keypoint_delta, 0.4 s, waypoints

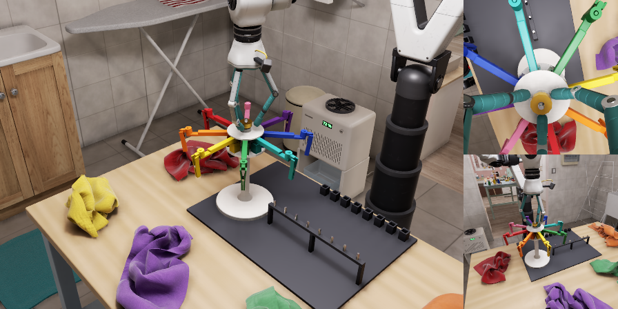R 33 555 1010, 0 100 0, -100 0 4, 33, tips 0 -23 199, 20 11 199, -19 13 200. Base. Camera 803, 0 54 84, 100 0 0

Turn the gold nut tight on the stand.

R499499500504500515498500486t500498500i501501500m498499500 B500500500
